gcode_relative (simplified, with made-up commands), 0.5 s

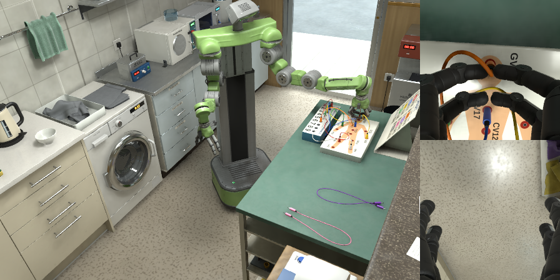R 396 -342 818, -2 3 -100, 87 48 0, 126, tips 18 -74 147, 18 74 147, -18 74 147, -18 -74 147. L 538 553 871, -14 15 -98, 73 68 0, 4, tips 18 11 130, 18 -9 129, -18 -9 129, -18 9 130. Base. Camera 2138 -709 2111, -80 18 -57, 28 96 -9

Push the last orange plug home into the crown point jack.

T1 G91 G1 X-0.4 Y-0.8 Z-0.1
T2 G91 G1 X-2.3 Y-2.0 Z-24.4 A0.0 B0.0 C0.0 S0.0
T2 M100 (thumb) -0.1 -3.6 -1.1
T2 M100 (index) 0.0 5.8 -1.9
T2 M100 (middle) 0.0 4.8 -2.0
T2 M100 (ring) 0.0 -4.2 -2.2
